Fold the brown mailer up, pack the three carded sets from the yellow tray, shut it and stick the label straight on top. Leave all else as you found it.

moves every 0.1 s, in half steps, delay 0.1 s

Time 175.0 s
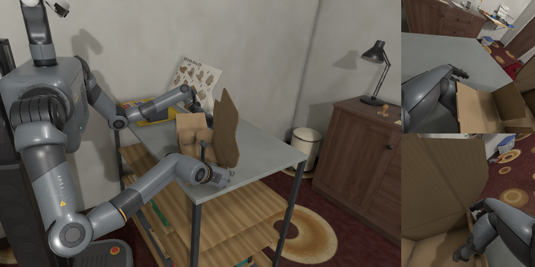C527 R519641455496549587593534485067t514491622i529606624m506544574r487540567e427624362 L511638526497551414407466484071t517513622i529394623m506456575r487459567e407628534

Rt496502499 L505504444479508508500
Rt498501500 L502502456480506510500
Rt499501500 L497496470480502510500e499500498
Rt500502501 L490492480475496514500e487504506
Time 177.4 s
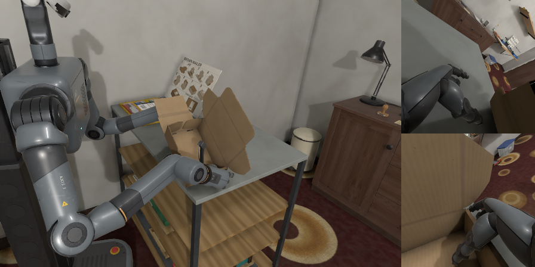C527 R519644456497549587593533485071t517487622i529606624m506543576r487540567e426625363 L507637504532529410417464458064t517506624i529394623m506456575r487459567e382638526

hold
hold
hold
R498498499m500500499 L498498501
L496498501
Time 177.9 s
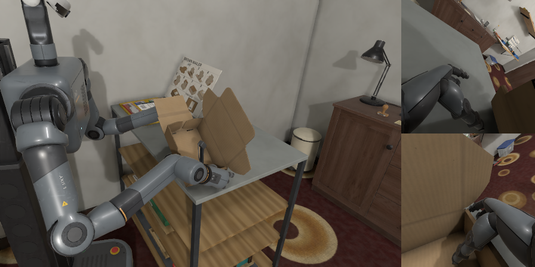C527 R518644456497550587593533485071t517487622i529606624m506543575r487540567e426625363 L507637504533529410417464458071t517513622i529394623m506456575r487459567e382638526

R499498498m500501499
hold
hold
Rm500500501
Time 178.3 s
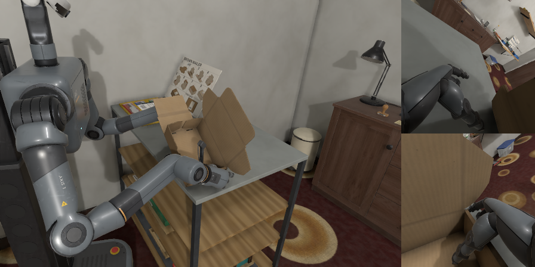C527 R518643456497550587593533485071t517487622i529606624m506544575r487540567e426625362 L506637505533529410417464458071t517513622i529394623m506456575r487459567e381638526

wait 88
L490502515499498496500
L480504531500494492500
L475506536500494492500
R498498501 L476504534498494492500
